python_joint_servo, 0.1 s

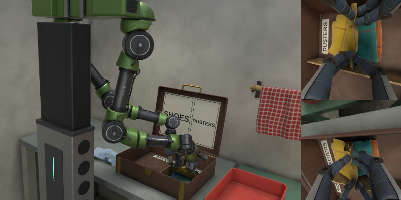R joints 42 -20 103 51 -48 115, 394 -382 865, 29 2 -96, -96 0 -29, 0, tips 0 -8 146, 12 9 147, -12 9 147. L joints -55 31 47 26 -83 44, 394 -285 864, 28 -24 -93, -96 0 -29, 1, tips 0 13 145, 12 -2 147, -12 -8 146. Torso joints 762. Base. Camera -779 -905 1532, 80 56 -23, 58 -81 5
right.servo_j([0.738, -0.345, 1.793, 0.885, -0.831, 2.001])
right.gripper.move(0.000)
right.move_thumb(0.000, -0.008, 0.146)
right.move_index(0.012, 0.009, 0.147)
right.move_middle(-0.012, 0.009, 0.147)
left.servo_j([-0.957, 0.539, 0.819, 0.453, -1.457, 0.767])
left.gripper.move(0.001)
left.move_thumb(0.000, 0.013, 0.145)
left.move_index(0.012, -0.002, 0.147)
left.move_middle(-0.012, -0.008, 0.146)
torso.move(0.762)
base.move(0.000, 0.000, 0.000)

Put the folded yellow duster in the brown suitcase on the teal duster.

right.servo_j([0.741, -0.346, 1.792, 0.887, -0.831, 1.997])
right.move_thumb(0.000, 0.006, 0.139)
right.move_index(0.012, -0.002, 0.142)
right.move_middle(-0.012, -0.003, 0.142)
left.servo_j([-0.958, 0.536, 0.821, 0.454, -1.457, 0.766])
left.gripper.move(0.000)
left.move_thumb(0.000, 0.000, 0.140)
left.move_index(0.012, 0.010, 0.141)
left.move_middle(-0.012, 0.000, 0.143)
